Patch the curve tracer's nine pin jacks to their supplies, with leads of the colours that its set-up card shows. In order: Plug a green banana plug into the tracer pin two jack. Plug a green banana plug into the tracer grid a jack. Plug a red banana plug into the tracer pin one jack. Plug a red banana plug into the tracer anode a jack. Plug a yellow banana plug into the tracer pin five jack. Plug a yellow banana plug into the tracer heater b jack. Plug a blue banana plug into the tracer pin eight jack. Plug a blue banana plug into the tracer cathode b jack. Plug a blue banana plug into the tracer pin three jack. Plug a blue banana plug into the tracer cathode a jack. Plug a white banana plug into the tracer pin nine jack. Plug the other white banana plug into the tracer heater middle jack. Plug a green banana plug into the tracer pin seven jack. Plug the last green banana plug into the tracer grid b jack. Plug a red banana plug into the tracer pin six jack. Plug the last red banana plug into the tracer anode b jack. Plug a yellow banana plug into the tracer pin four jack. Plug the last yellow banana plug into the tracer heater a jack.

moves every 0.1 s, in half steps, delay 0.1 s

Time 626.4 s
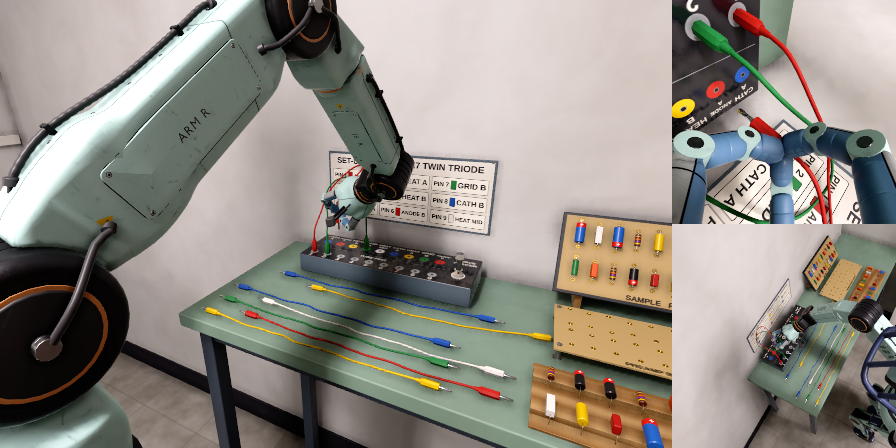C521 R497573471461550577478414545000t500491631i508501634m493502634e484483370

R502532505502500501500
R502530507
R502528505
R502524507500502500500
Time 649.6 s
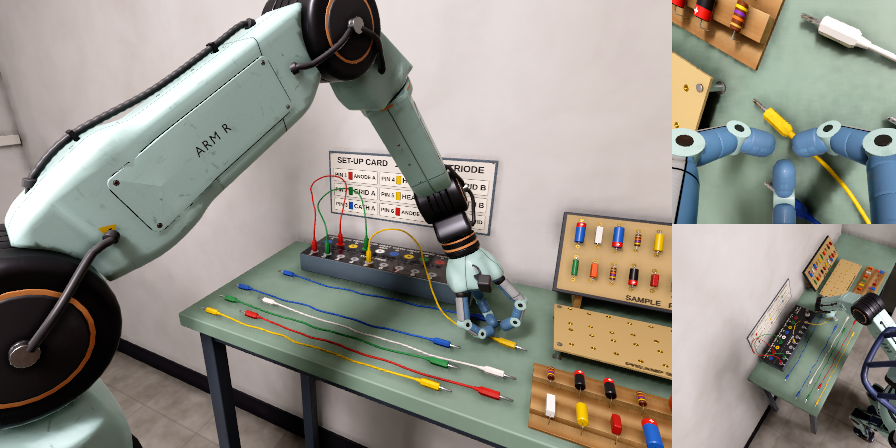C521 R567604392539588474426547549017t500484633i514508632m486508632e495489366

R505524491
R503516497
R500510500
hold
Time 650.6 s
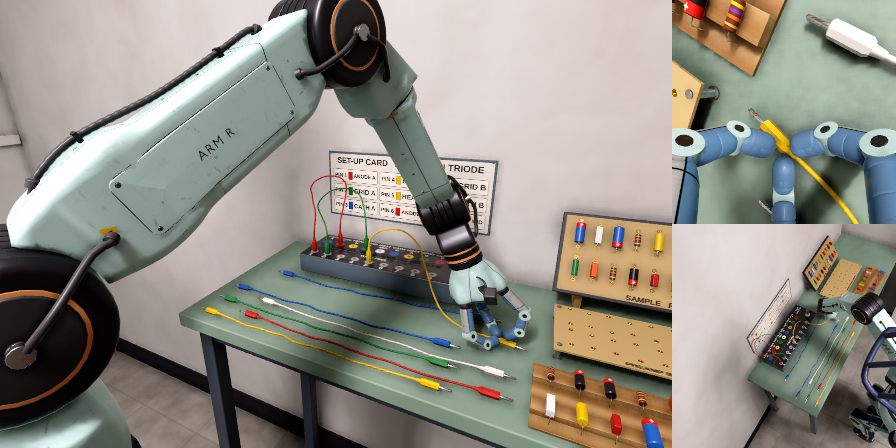C521 R568608391540588475425547546012t500484632i511506632m488506633e497491366

Ri500500499m505498500
Ri500500499m505497500
Rt500505500m501499499
hold
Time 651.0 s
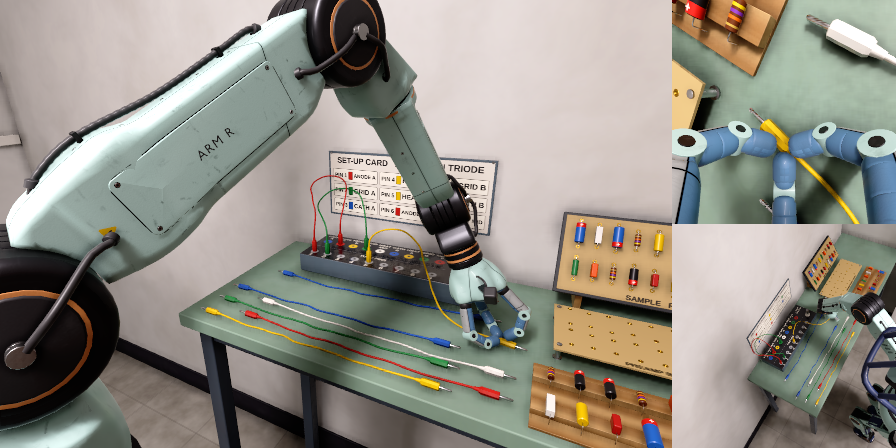C521 R568608391540588475425547546009t500485633i511506633m492505634e497491366

Rm500500499
Rt500503501
hold
Rt500497502m501499499
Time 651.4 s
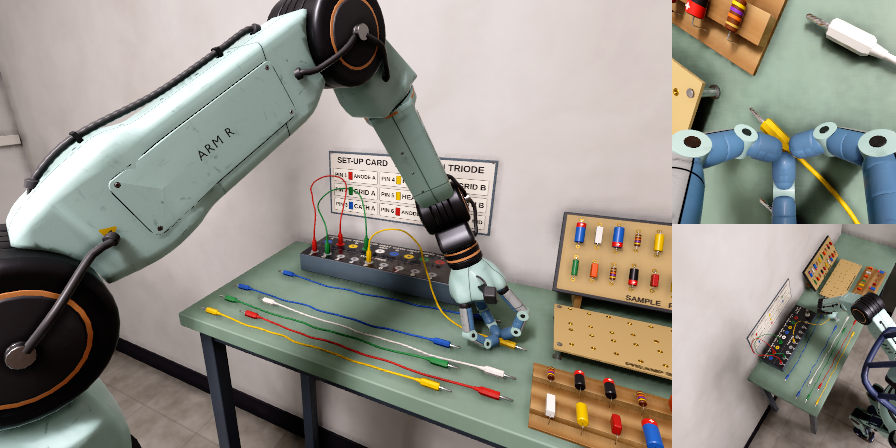C521 R568608391540588475425547546006t500490630i511506633m492504633e497491366

Rt500501500i494497496m506497495
Rt500504498i490494492m511494491
Rt500507497i487493490m514493489
hold
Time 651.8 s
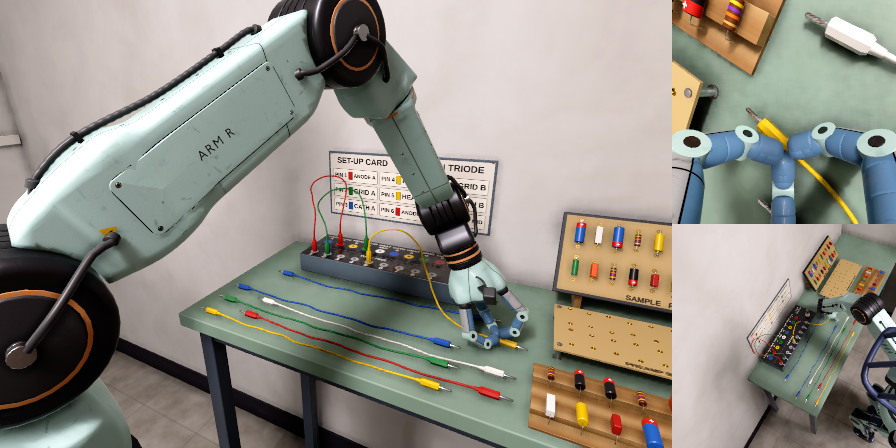C521 R567608391540588475425547546002t500492628i510504631m493503632e497491366

R501504498
R501498498m512493490
R501490498t500505498i487495491m513493490
R500480500
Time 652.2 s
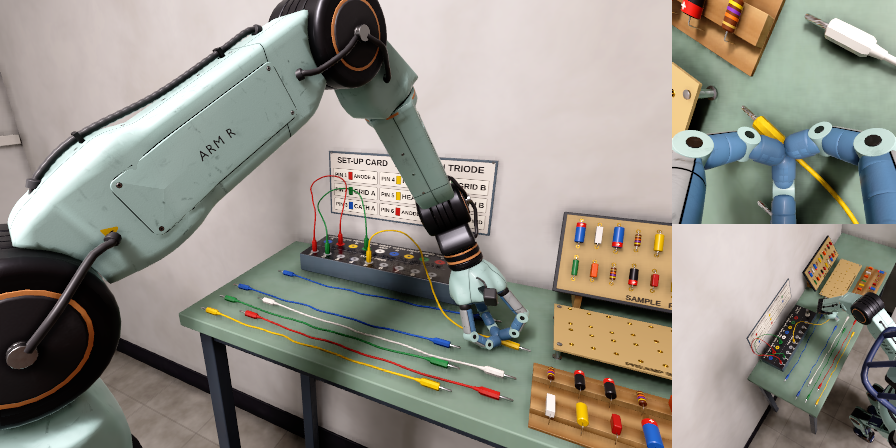C521 R568608391540588475425547546001t500492629i510503631m494503632e497491366

R500472500t500506498
R500466500i487495490
R500466500t500506497m514492489
R500480500i486495490
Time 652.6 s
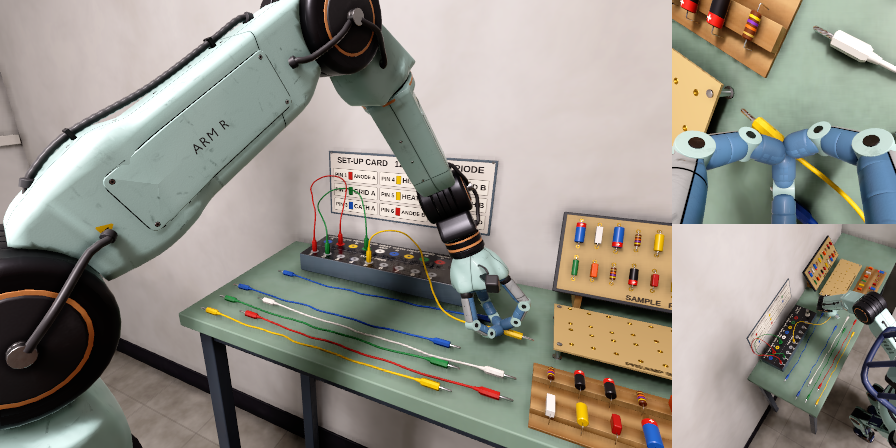C521 R568602391540588475425547546000t500493630i510503632m494503632e495488364

R500494500t500506496
R500500500i486495489
Rt500507496m515492488
R497498501
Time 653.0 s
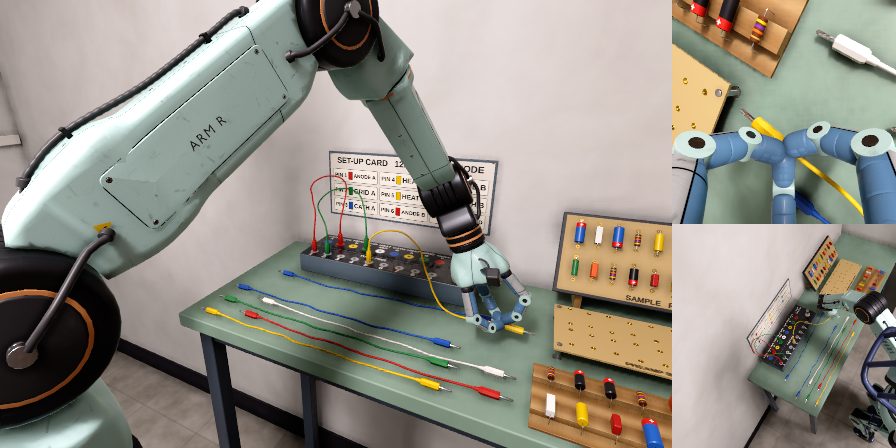C521 R568600391540588475425547547000t500493630i510503633m494503633e495486364

R482484508502502501500
R466466517506502502500
R445446529514508509500
R427434537524514517500i485495489
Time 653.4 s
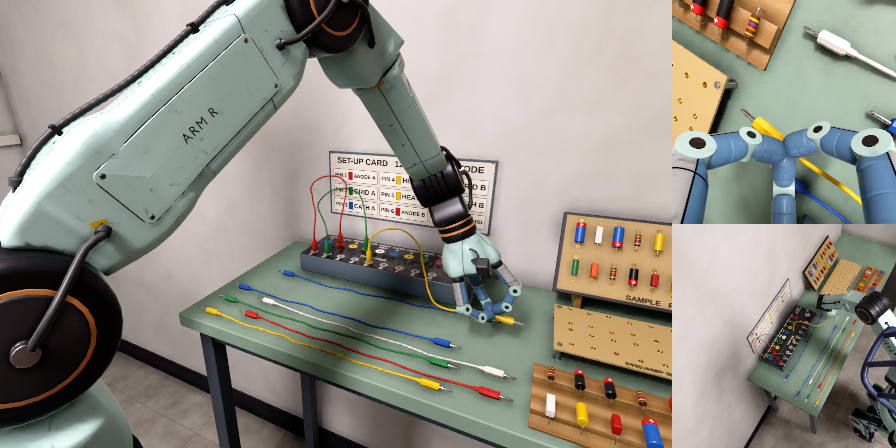C521 R562595393538590477425544549000t500493630i510503633m494503633e492483363

R421434542533518520500
R419444543540522525500
R419454541543524528500
R425462537541524528500
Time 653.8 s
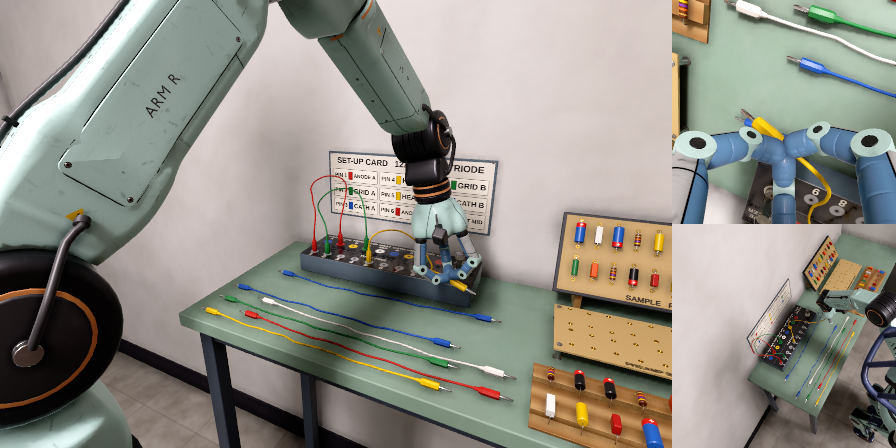C521 R544582403521598497429518568000t500493630i510503633m494503633e482471356

R428468535543524528500
R432472531543522528500
R435474527543522528500
R435474526543524528500
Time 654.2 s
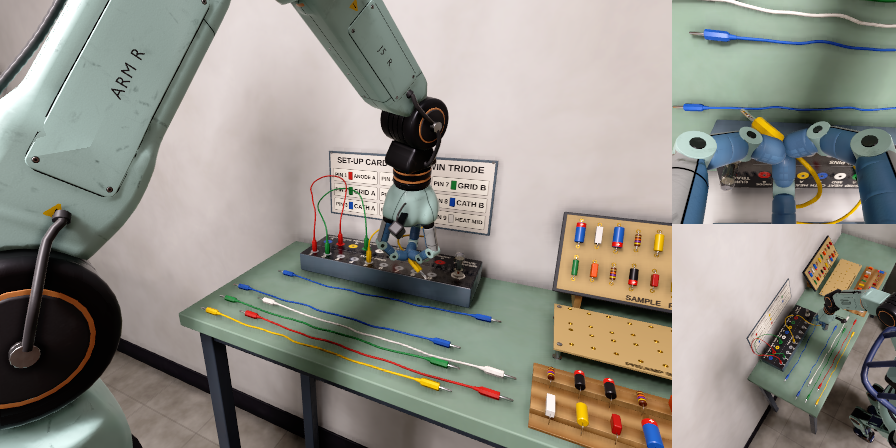C521 R528575410503597525441481579000t500493630i510503633m494503633e476463348

R435476526543524528500
R434478523543524528500
R432480522544522526500
R427480525544522526500
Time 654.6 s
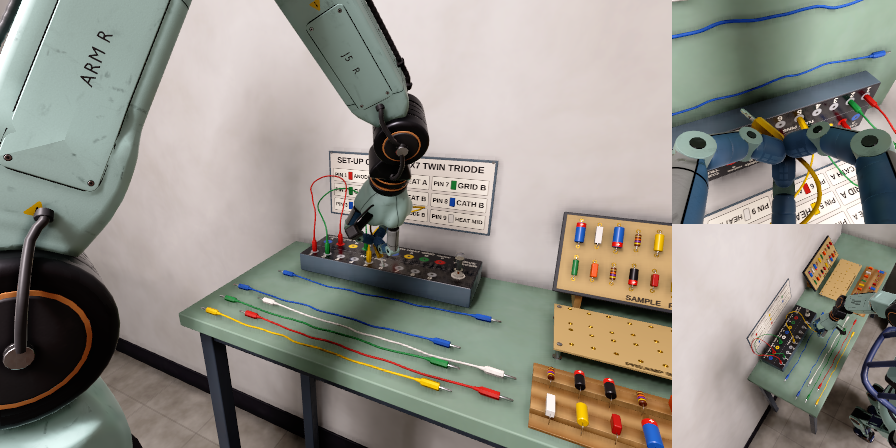C521 R513570416491583555463446576000t500493630i510503633m494503633e471458342

R423482530544524526500
R422484540542524526500
R438486565536520524500
R464490589529516519500
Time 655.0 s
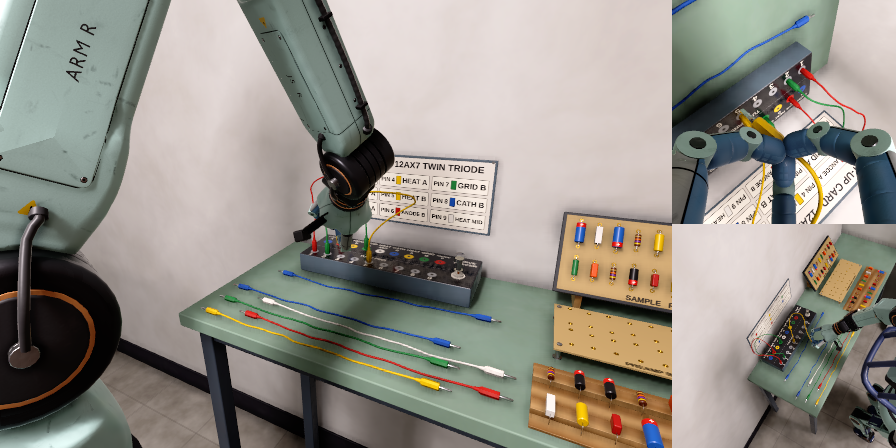C521 R495565427489558581490419557000t500493630i510503633m494503633e467457342

R496496605519510511500
R524500611
R539502610
R542506607
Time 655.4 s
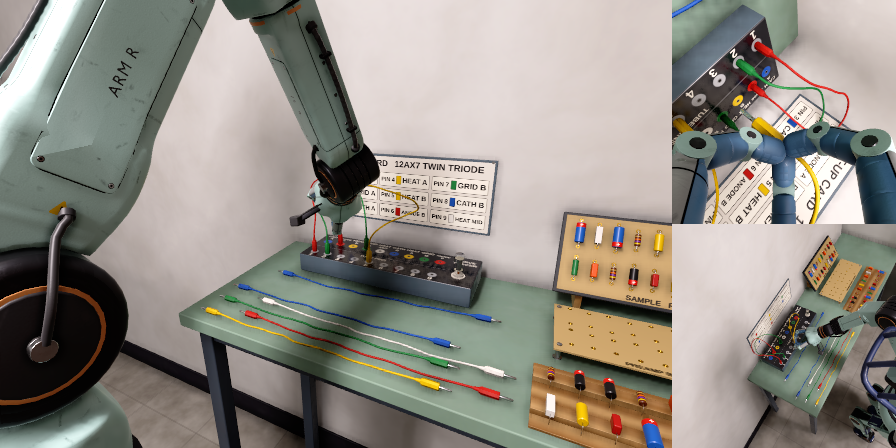C521 R497564448490551585497414551000t500493630i510503633m494503633e470462351

R538518595
R532530577
R519536547
R510536519
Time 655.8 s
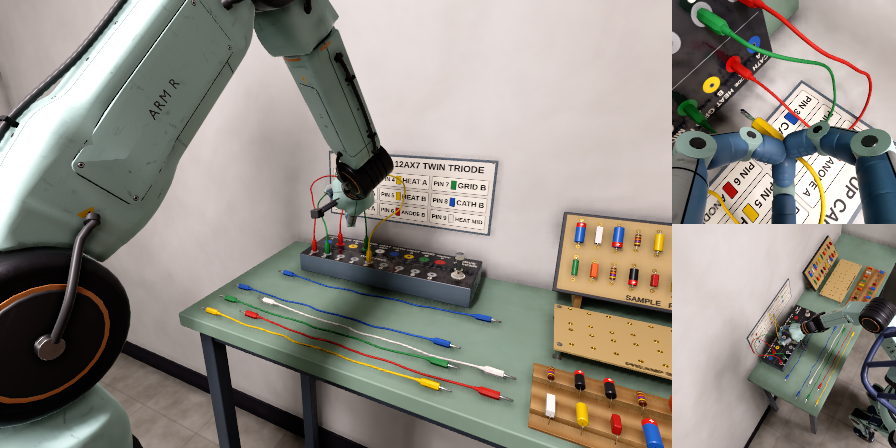C521 R503568466489551585497414551000t500493630i510503633m494503633e476472362

R505524504
hold
hold
hold
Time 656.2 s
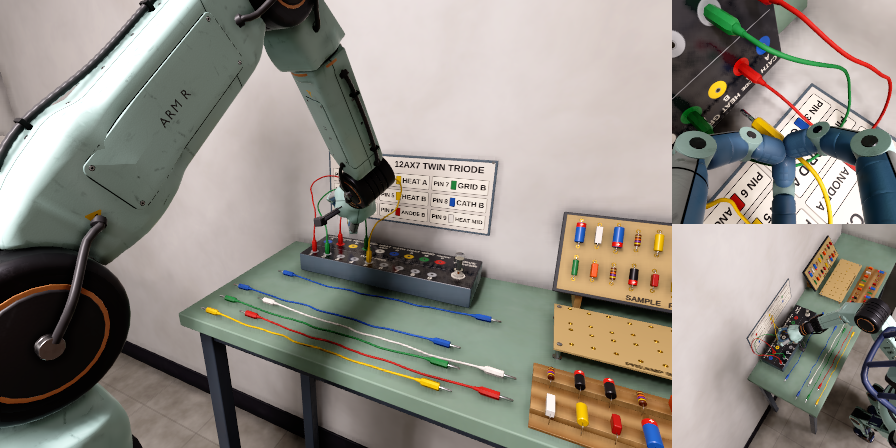C521 R504572468490551586497414551000t500493630i510503633m494503633e479475366

R501512503
R502526505497502501500
R504532508497502503500
R504532508
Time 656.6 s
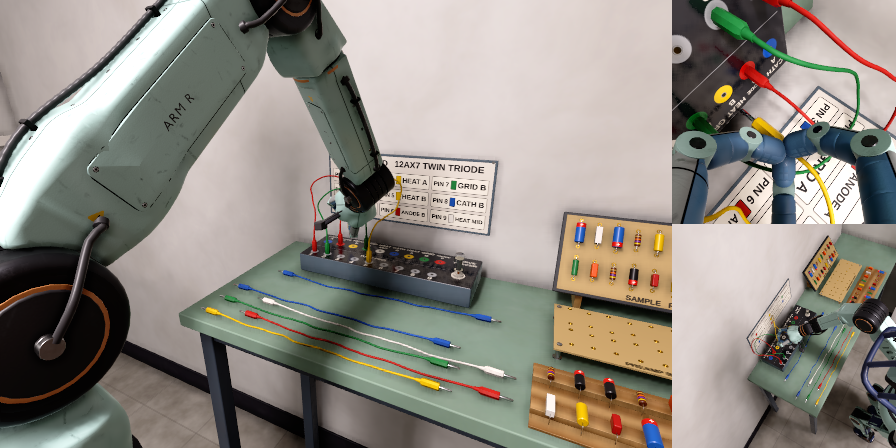C521 R505576468490551585498414552000t500493630i510503633m494503633e479477367

R502530505499502502500
R502526505497502501500
R505518508
R505514510
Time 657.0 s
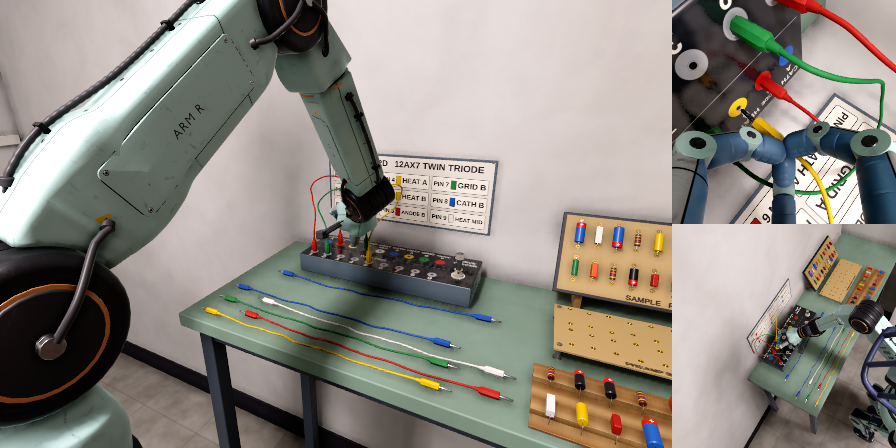C521 R505582470490552585499415553000t500493630i510503633m494503633e481481370

R505510510
R505506510
R505506508
R504506506
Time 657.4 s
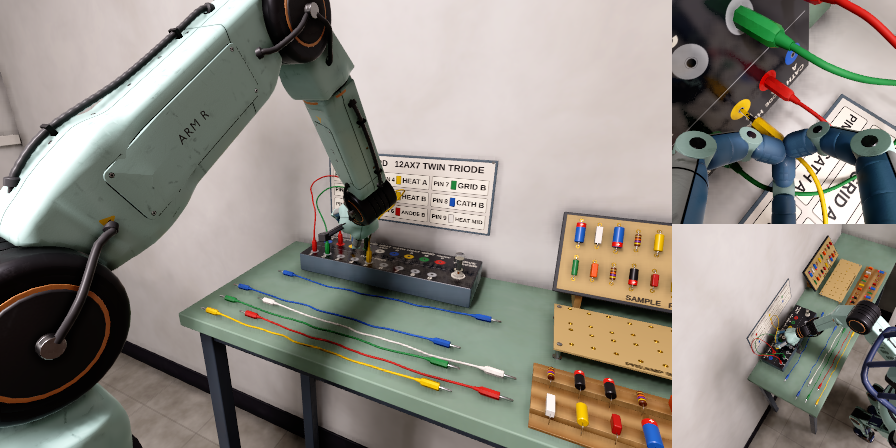C521 R506584472490553584499415553000t500493630i510503633m494503633e482484372

R501506503
R500504500
R499506497
R499506497
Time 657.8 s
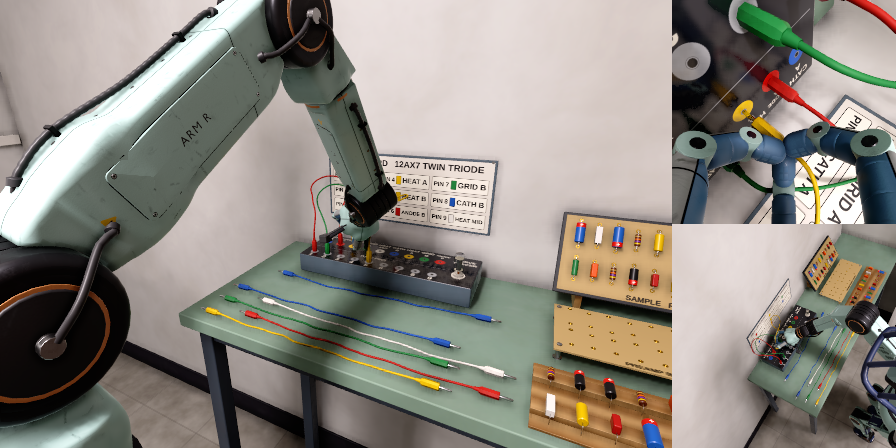C521 R507585472490553584499415553000t500493630i510503633m494503633e483485373

Ri485494488
hold
R500504500
hold
Rt500509494i483493486m518490485
R500502500t500512491i479490480m522488479
R498500499497500501500t500513491i478490480m522487478
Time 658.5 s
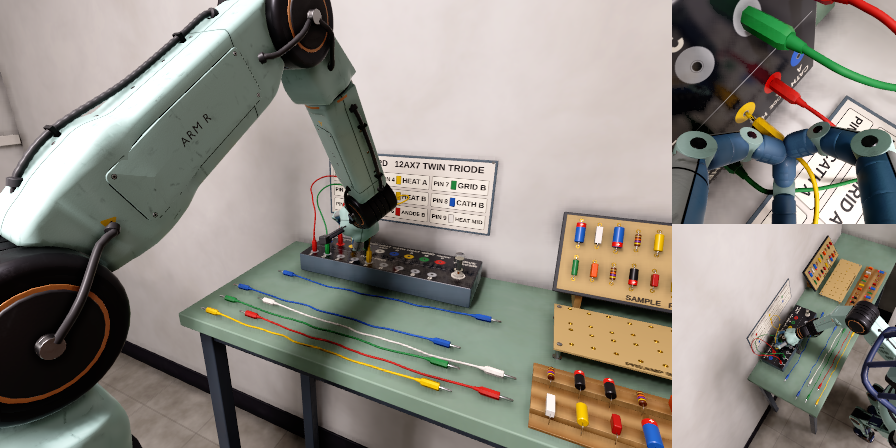C521 R507585472490552585499415553000t500493630i510503633m494504633e483485373

R498500499481498500500t500513490i478490479
R497500501463496495500m523487477
R499500502458496493500m523486477
R502500501458496491500
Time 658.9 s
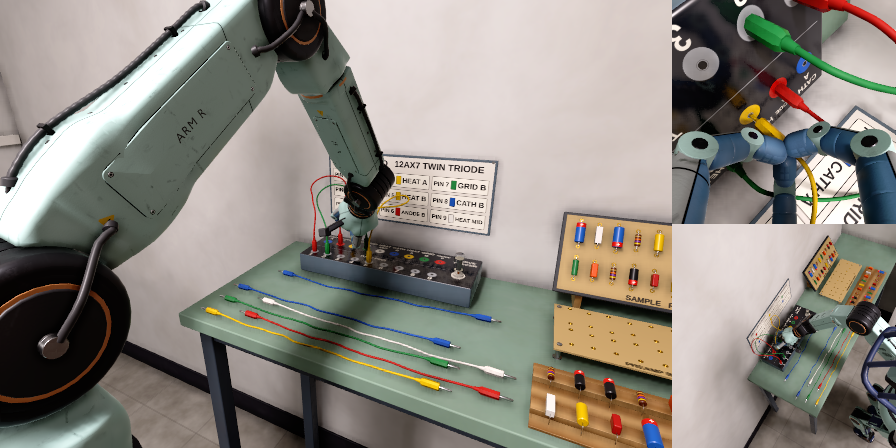C521 R506586472490570571496428570000t500494631i510503633m494504633e480483373

R502500501462498493500i477490479
R502502501460498494500
R499502502456496493500
R502504501454498492500
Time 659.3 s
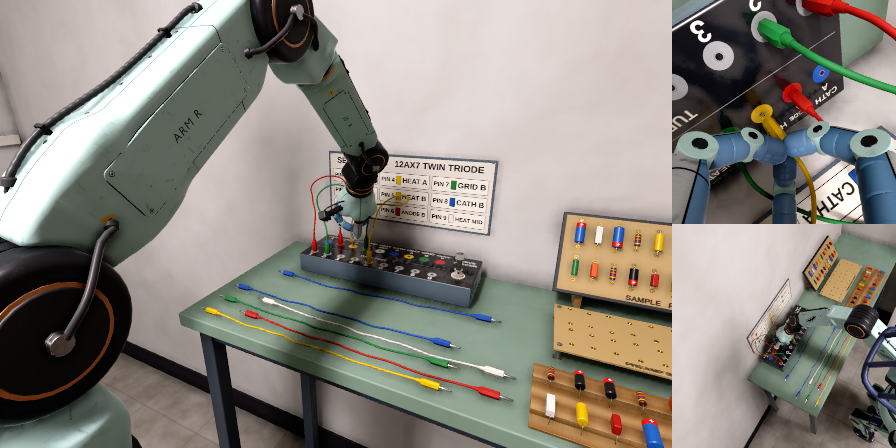C521 R506586472492586551491449585000t500494631i510503633m494504633e477483375

R503510499468500495500
R503518499486500497500
R500522500
R498524499
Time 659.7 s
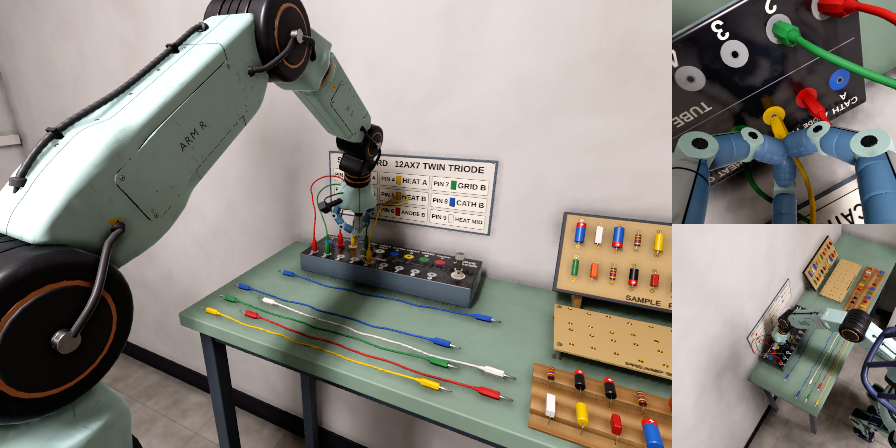C521 R507587472496594535489465593000t500494631i510503633m494504633e476488380

R498528499
R498530499
R498528499t500513490
hold
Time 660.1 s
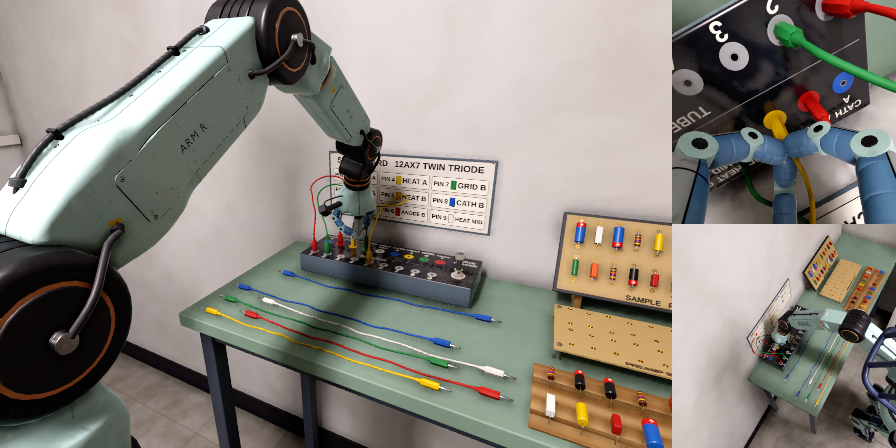C521 R507588472496594535489465593000t500494630i510503633m494504633e476489381

hold
R500512500t500511491i479490481m521487480
R501500498t500504496i487495489m511493489
R501494498t500494500i499502497m498501497
R501488496t500491502i504506500m492504500
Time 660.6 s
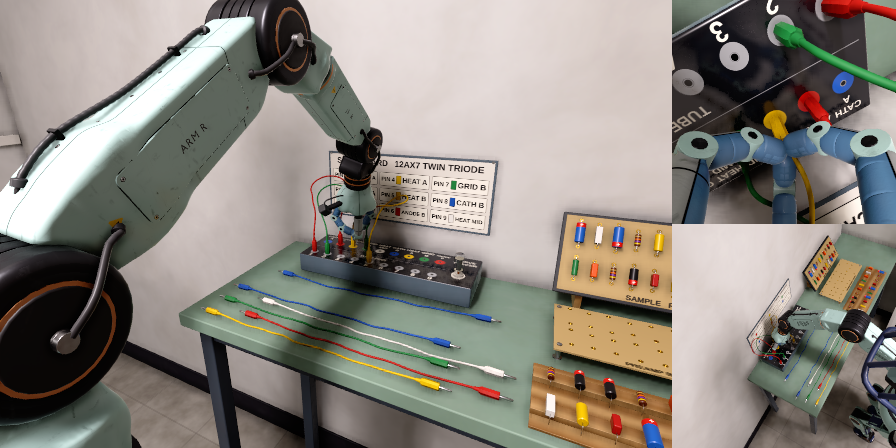C521 R507588472496594534489466593000t500493631i510502633m494504633e476489380

R502468490i505506500m491506500
R500450481t500495502i505506501m492505501
R497436456497494497500i502502500m494504500
R493430431492486493500m496503501
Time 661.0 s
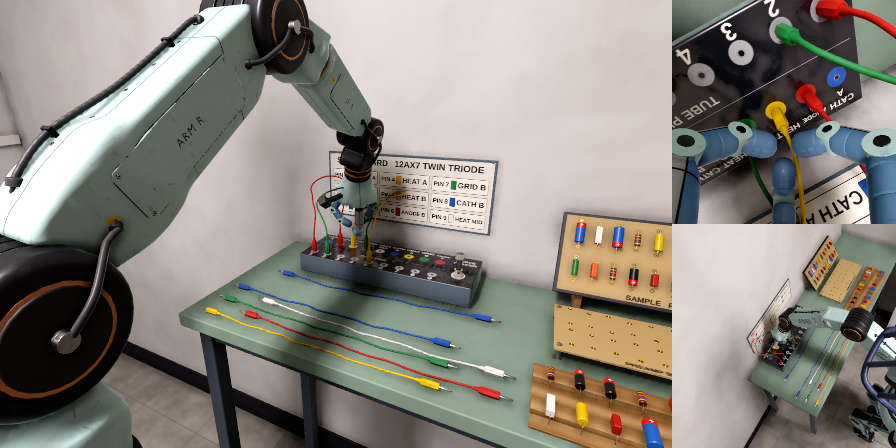C521 R507582470496594534489466593016t500485632i514508633m486508632e476485378

R488448410483474488500i500499500m499500501
R485474401476466483500m502499500
R490492403473460482500m503498500
R499500408471458479500
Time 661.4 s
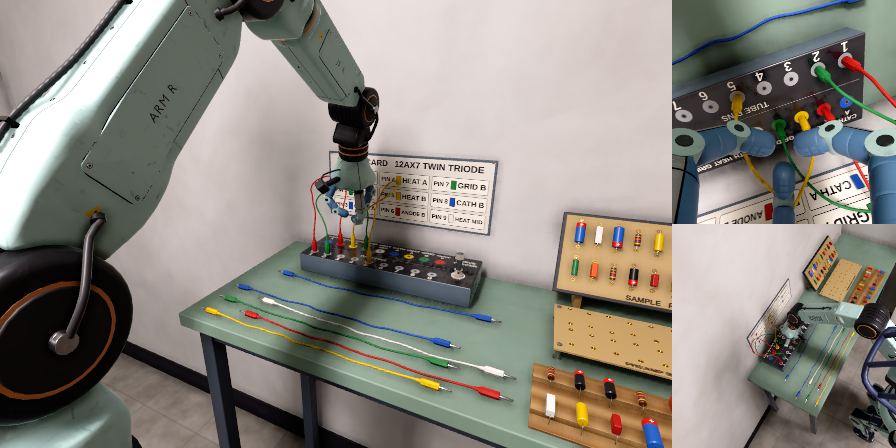C521 R505571451500597524470477593019t500484633i515509633m484509633e471472366

R518506419471458479500
R536510430471458479500
R554512445471458479500
R567514456471458479500
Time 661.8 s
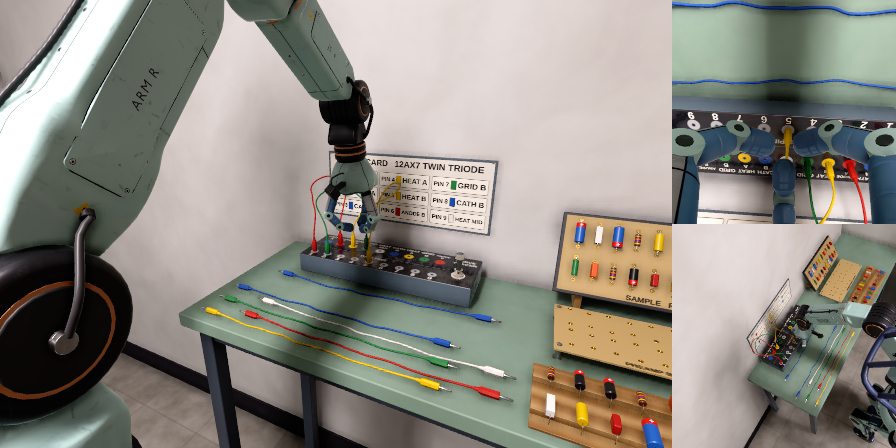C521 R509572433511599507441501581017t500484633i515508633m486508633e468467361

R574516465472458477500
R579518471472458477500
R585520471474458478500
R592520469476460479500
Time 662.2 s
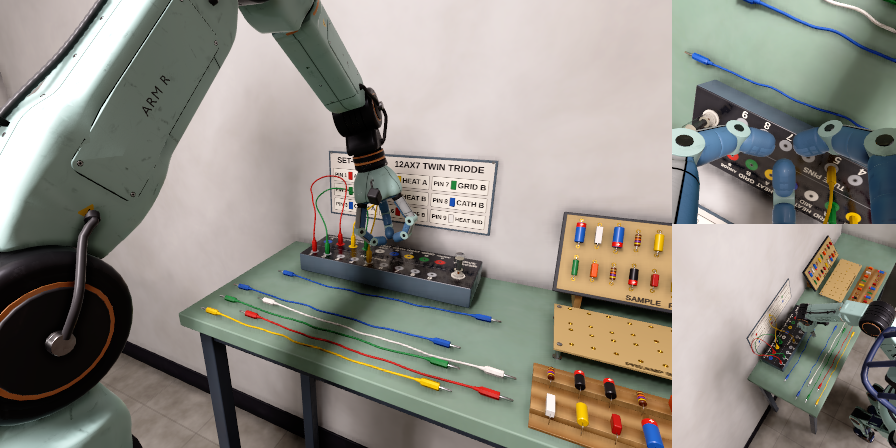C521 R526575425528596493421527556017t500484633i515508633m486508633e472470364

R600522466477464481500
R601524462482472485500
R591526465491484490500
R577528470
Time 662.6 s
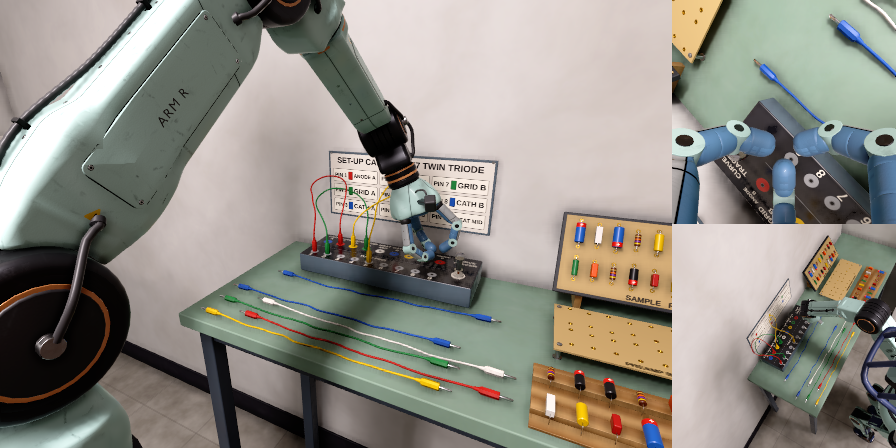C521 R547579417543589487415545528017t500484633i515508633m486508633e479476366

R552532480
R529532491
R510518497
R503504499
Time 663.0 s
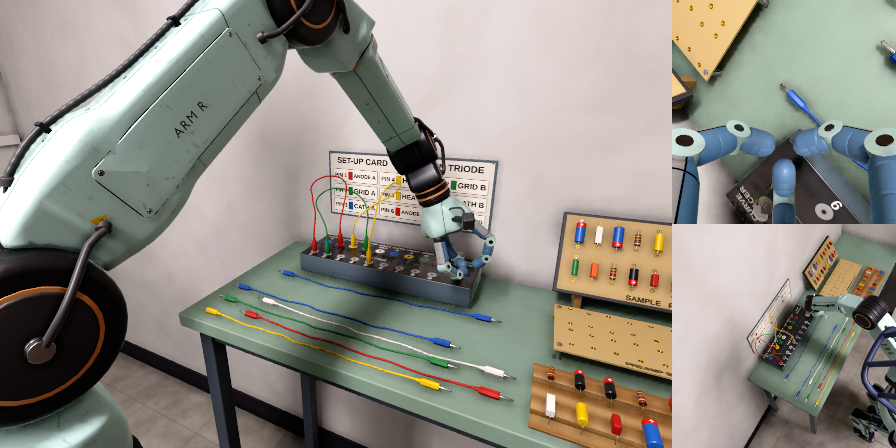C521 R559586413544589487415546525017t500484633i515508633m486508633e486481367

hold
hold
R506498496502508505500t500494500i505503500m495503500
R514496490509520512500m494503500
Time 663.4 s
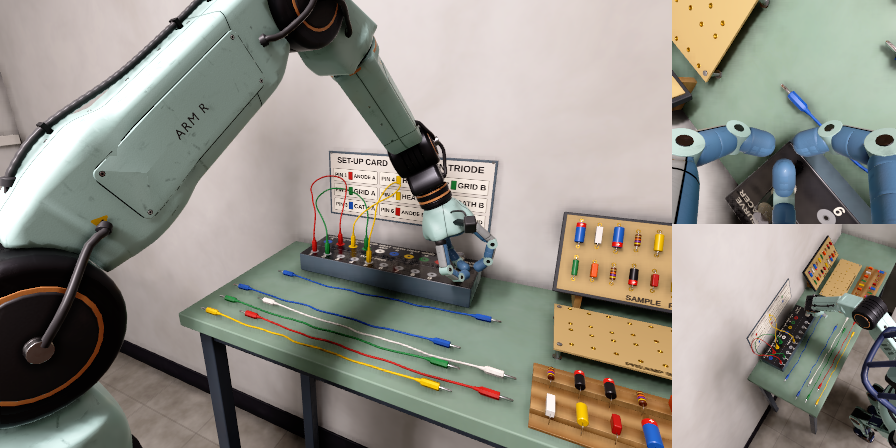C521 R560586413545588487415547525017t500484633i515508633m486508633e486481367

R520494486513532517500t500495500
R520492486518538521500
R519492488519542524500
R519496488518544526500
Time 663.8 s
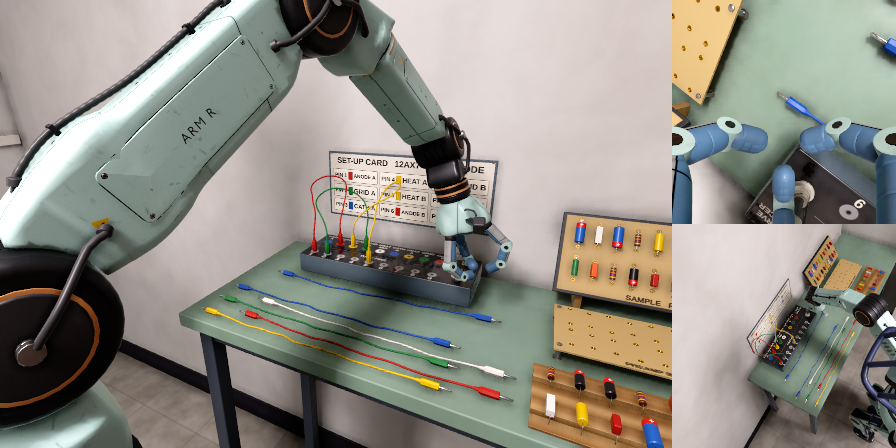C521 R563585410528595488420530551029t500477633i519511633m480511633e492484364

R517506489518542526500
R514516490519542524500
R508530495516538521500
R503544499513530517500
